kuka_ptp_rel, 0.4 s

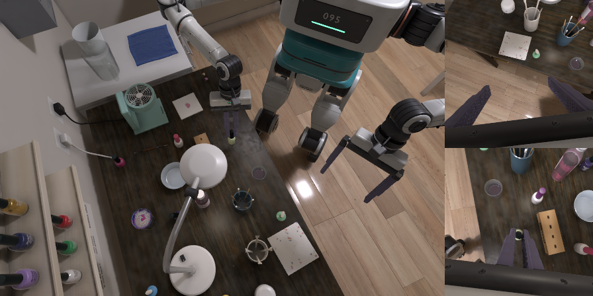R joints 86 52 -94 120 -109 70 41, 462 -162 110, 29 17 -94, 50 -87 0, 14. L joints 112 57 -107 115 -96 70 49, 509 228 214, 40 -8 -91, -20 -98 0, 128. Torso joints 324. Base. Camera 859 44 994, -34 -22 -91, -46 89 -4

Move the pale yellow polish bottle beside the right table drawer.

R: PTP_REL {A1 -3.22, A2 -0.18, A3 -1.45, A4 -0.75, A5 -4.07, A6 -2.92, A7 0.13}
R: GRIP(8.5)
